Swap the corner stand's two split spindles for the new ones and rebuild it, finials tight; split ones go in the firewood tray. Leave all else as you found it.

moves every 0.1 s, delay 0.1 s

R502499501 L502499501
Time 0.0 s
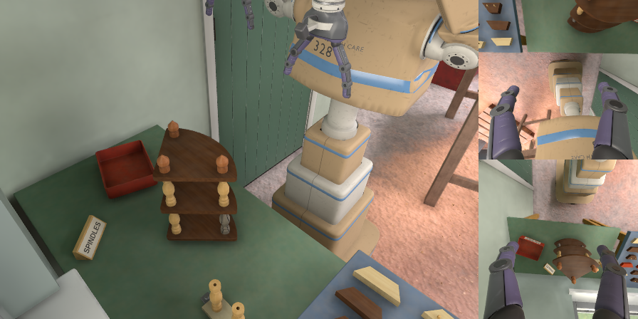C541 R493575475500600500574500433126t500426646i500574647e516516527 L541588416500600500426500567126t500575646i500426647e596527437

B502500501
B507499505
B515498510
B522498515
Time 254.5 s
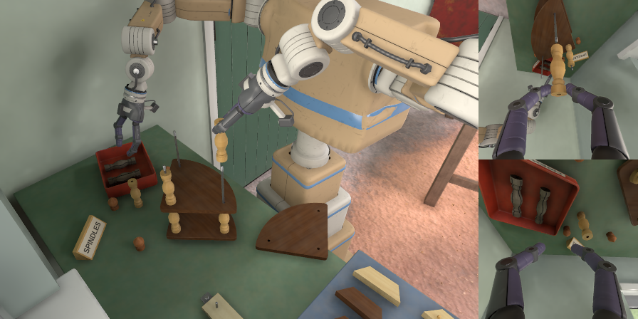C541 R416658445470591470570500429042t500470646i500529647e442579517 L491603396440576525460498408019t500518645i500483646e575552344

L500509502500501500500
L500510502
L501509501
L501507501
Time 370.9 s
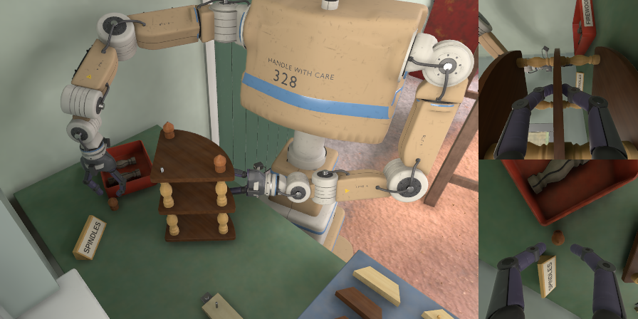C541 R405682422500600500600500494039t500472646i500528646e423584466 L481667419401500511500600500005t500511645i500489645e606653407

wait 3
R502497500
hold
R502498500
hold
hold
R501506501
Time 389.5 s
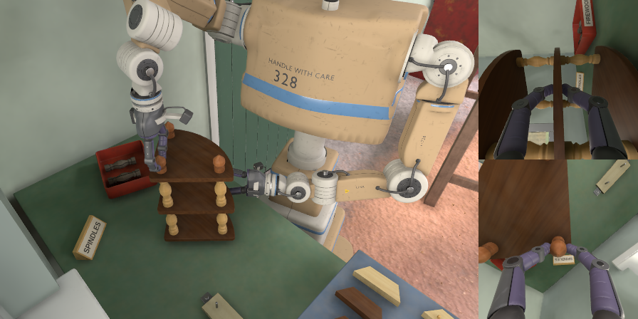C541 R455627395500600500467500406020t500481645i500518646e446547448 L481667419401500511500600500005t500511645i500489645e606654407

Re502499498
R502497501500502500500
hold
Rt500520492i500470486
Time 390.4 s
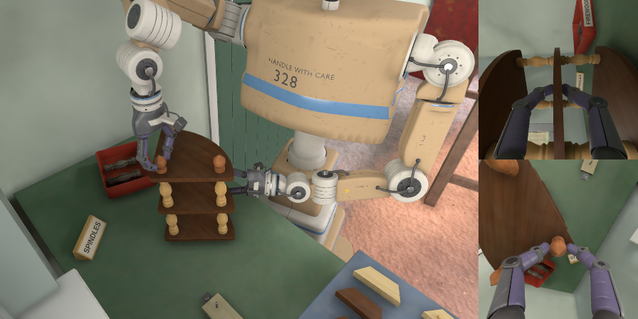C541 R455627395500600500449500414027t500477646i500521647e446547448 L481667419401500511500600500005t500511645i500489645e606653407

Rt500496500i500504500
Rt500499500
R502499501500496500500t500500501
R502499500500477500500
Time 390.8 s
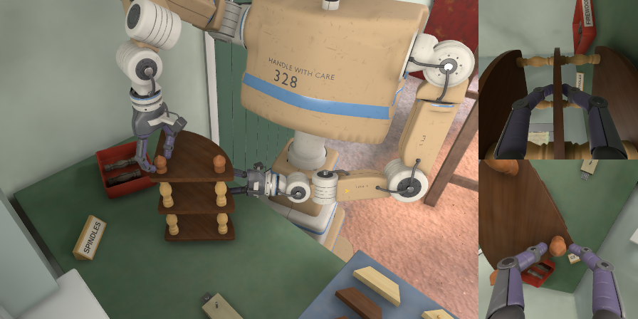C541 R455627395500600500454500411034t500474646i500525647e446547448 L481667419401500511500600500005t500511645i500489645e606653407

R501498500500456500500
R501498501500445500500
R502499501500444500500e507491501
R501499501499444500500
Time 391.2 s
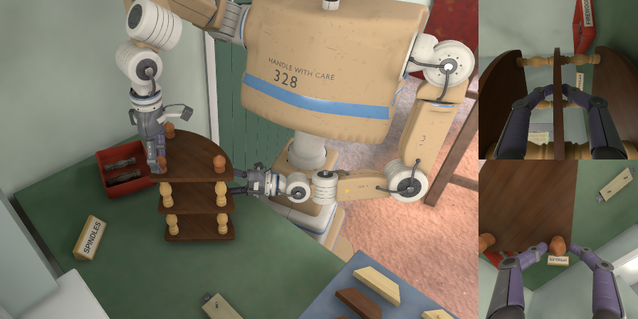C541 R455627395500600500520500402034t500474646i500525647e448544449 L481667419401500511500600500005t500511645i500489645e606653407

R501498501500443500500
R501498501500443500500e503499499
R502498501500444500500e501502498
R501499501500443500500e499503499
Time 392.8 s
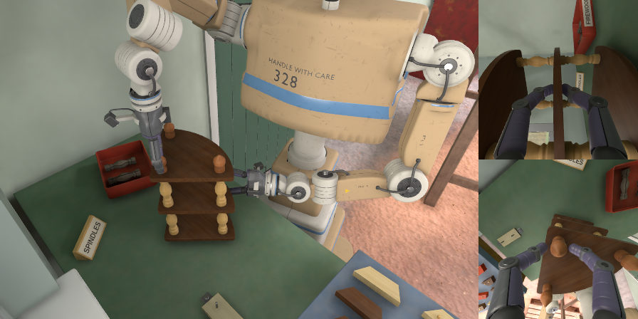C541 R455627395500600500459500591034t500474646i500525647e450542449 L481667419401500511500600500005t500511645i500489645e606653407

R502499501499443500500
R501499501499444500500e500502499
R501498501500443500500e500503498
R501498501500443500500
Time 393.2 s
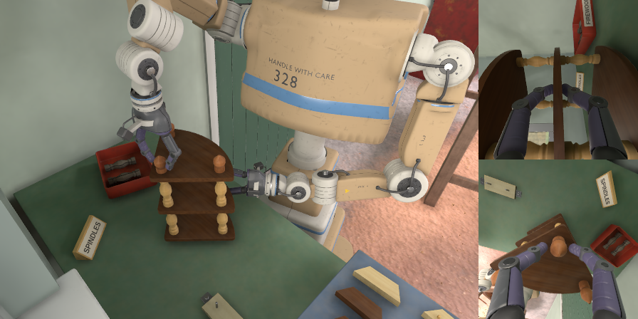C541 R455627395500600500405500531034t500474646i500525647e449543449 L481667419401500511500600500005t500511645i500489645e606654407

R501498501500447500500
R501498501499467500500
R501499500500488500500
R501499501500498500500
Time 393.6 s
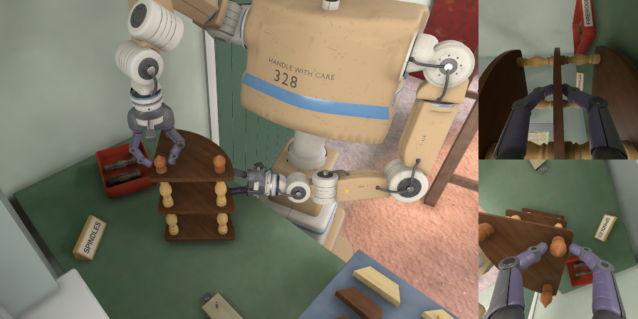C541 R455627395500600500402500481034t500474646i500525647e451541449 L481667419401500511500600500005t500511645i500489645e606653407

hold
hold
Rt500505500i500495500
hold
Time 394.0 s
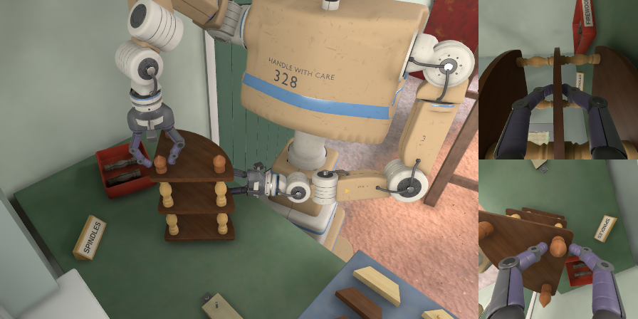C541 R455627395500600500402500481030t500477646i500523647e451541450 L481667419401500511500600500005t500511645i500489645e606654407

Rt500505500i500495500
Rt500505500i500495500
Rt500501500i500495500
Rt500507498i500490497
Rt500519491i500473487
Rt500531483i500459474
Rt500533482i500456471
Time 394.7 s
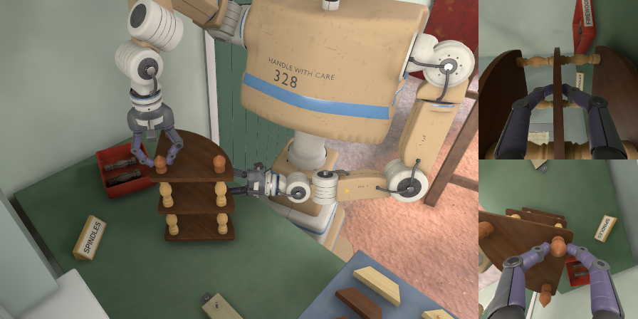C541 R455627395500600500402500481020t500482645i500518646e451541449 L481667419401500511500600500005t500511645i500489645e606654407

Ri500456471
R501498501500504500500
R501498501500523500500
R502498501500544500500
R502498501500555500500
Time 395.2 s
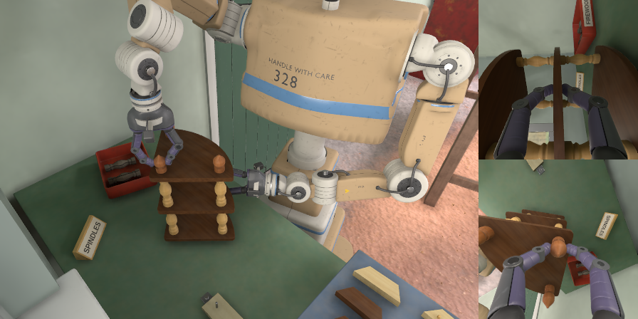C541 R455627395500600500400500503020t500482645i500518646e449542449 L481667419401500511500600500005t500511645i500489645e606654407

R502498501500556500500
R502498501501556500500
R502498501501557500500e500505496
R502498501500558501500e502500498
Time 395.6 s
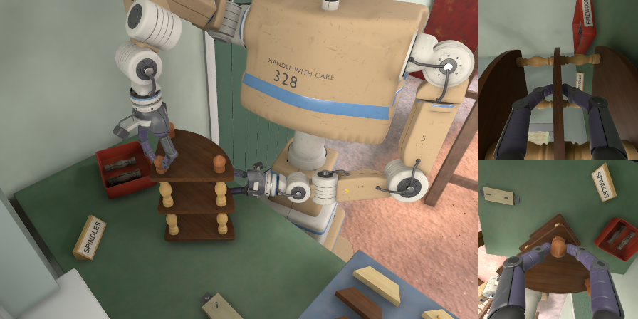C541 R455627395501600500435500576020t500482645i500518646e447546448 L481667419401500511500600500005t500511645i500489645e606654407

R502498501500556501500
R502498501500557500500e502500498
R502498501500557500500
R502498501500557500500e502499498
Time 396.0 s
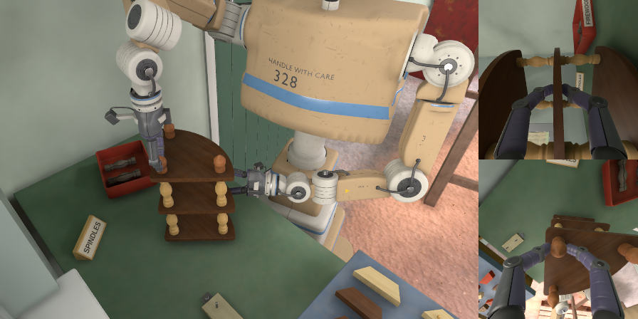C541 R455627395500600500513500599020t500482645i500518646e447546449 L481667419401500511500600500005t500511645i500489645e606654407

R501498501500557500500
R502498501501556500500e503500498
R502498501501557500500e504498498
R502497501500556500500e502499498
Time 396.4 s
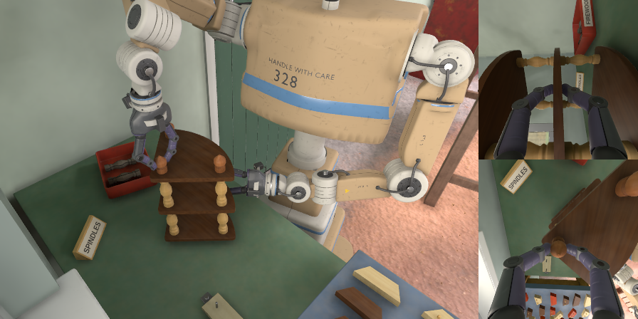C541 R455627395500600500583500556020t500482645i500518646e447545448 L481667419401500511500600500005t500511645i500489645e606654407

R501498501500556500500e500501499
R501498501500558500500e501502498
R501497500500556500500e502500498
R501497500500557500500
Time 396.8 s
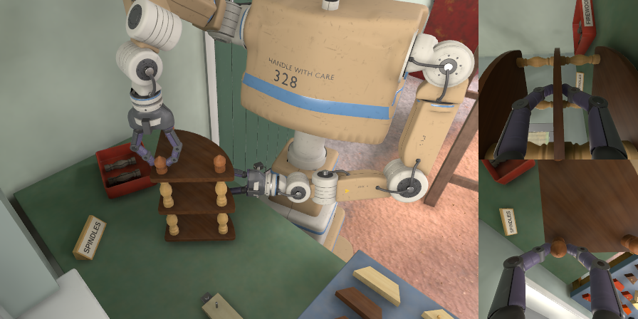C541 R455628395500600500597500476020t500482645i500518646e447545449 L481667419401500511500600500005t500511645i500489645e606654407

R501498501500557500500e502499498
R501498501500556500500
R501497501500557500500e503499498
R501497501500558500500
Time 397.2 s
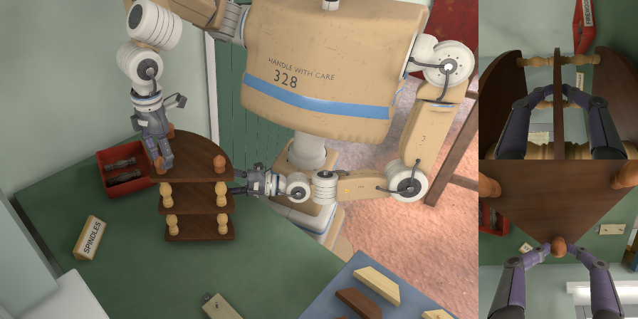C541 R455628395500600500549500413020t500482645i500518646e447546449 L481667419401500511500600500005t500511645i500489645e606654407

R501497501500558500500e502499498
R501497501500556500500
R501497501500552500500e502500497
R501497501500533500500
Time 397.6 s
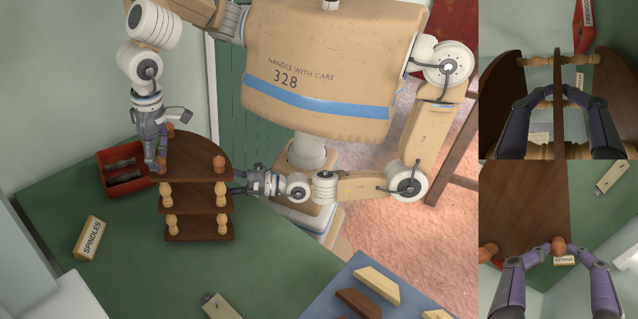C541 R455628395500600500459500409020t500482645i500518646e447546449 L481667418401500511500600500005t500511645i500489645e606653407

R501497501500513500500
hold
hold
Rt500525488i500464480
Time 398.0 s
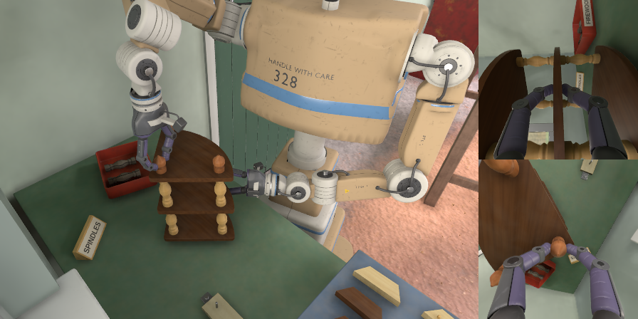C541 R455628395500600500449500414020t500482645i500518646e447546449 L481667419401500511500600500005t500511645i500489645e606654407

Rt500509497i500487495
Rt500499500i500501500
Rt500497500i500503500
Rt500496500i500504500
hold
R502499501
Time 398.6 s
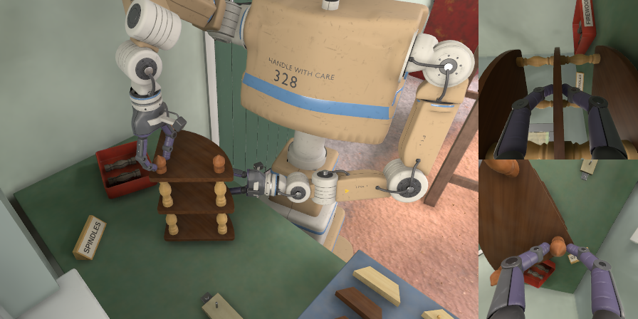C541 R455627395500600500449500414028t500477646i500522646e447546449 L481667419401500511500600500005t500511645i500489645e606653407

Rt500498500i500502500
R502499501500496501500i500502500
R501499501500476500500
R501499501500456500500t500499500e507492500
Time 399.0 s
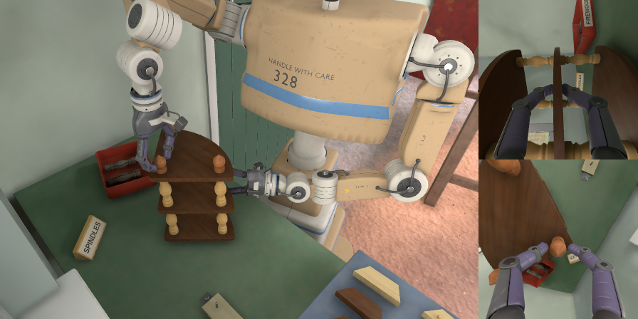C541 R455627395500600500462500407032t500475646i500524646e447545449 L481667419401500511500600500005t500511645i500489645e606654407

R501498501500446500500
R502498501500443500500
R502499501500444500500e503498499
R501499501500444500500e500502498
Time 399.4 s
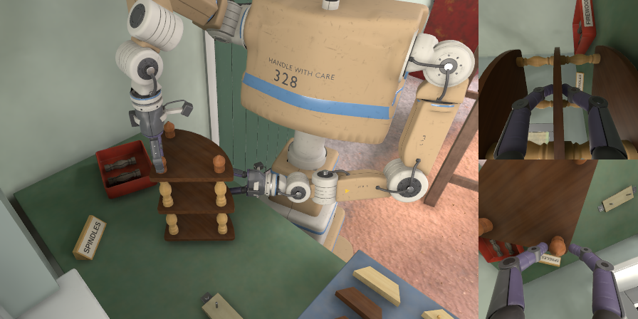C541 R455627395500600500541500409033t500475646i500525646e450542449 L481667419401500511500600500005t500511645i500489645e606653407

R501498501499444500500
R501498501499443500500e501501498
R501498501500443500500e500503497
R501499500500443500500
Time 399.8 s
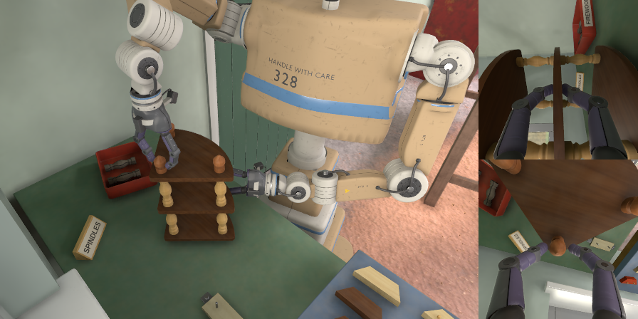C541 R455627395500600500595500470033t500475646i500525646e449543449 L481667419401500511500600500005t500511645i500489645e606653407

R501499500500444500500e501502497
R502499501500444500500
R502499501500444500500e501501499
R502498501499444500500
